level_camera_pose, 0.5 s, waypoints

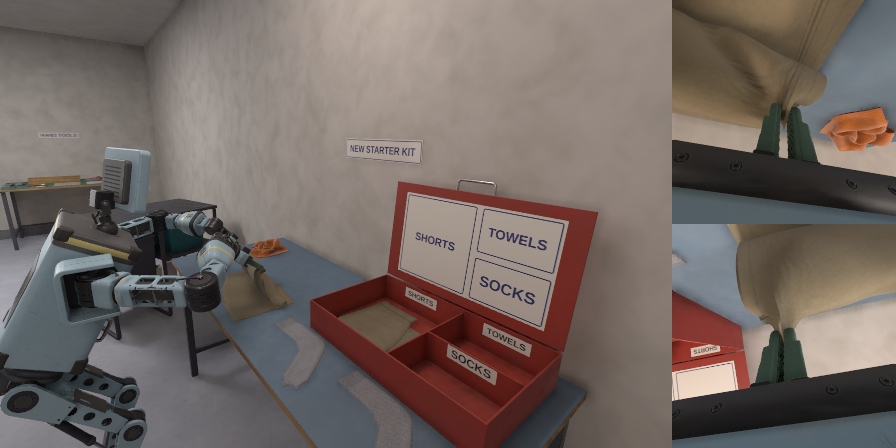R -323 546 1331, 62 62 47, -61 0 79, 3. L -491 611 1667, 50 79 36, -59 1 81, 10. Base. Camera 1561, 0 26 97, 100 -1 0
R419637583562562547439500579003 L377653667550579536441501581010 B500500500

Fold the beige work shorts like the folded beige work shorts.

R410649575567554551439500579000 L371660662556572541441501581005
